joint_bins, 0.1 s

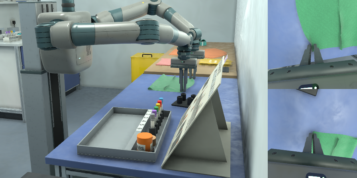R joints 94 -6 -105 70 -82 77 -12, 616 146 13, 0 0 -100, -100 6 0, 6. L joints -63 133 36 89 112 -58 -67, 635 436 13, 0 0 -100, -100 6 0, 12. Torso joints 610. Base. Camera 816 -1477 472, -27 92 -27, 96 27 -1

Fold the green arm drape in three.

128 128 128 129 128 128 129 0 128 128 128 129 128 128 129 0 128 128 128 128
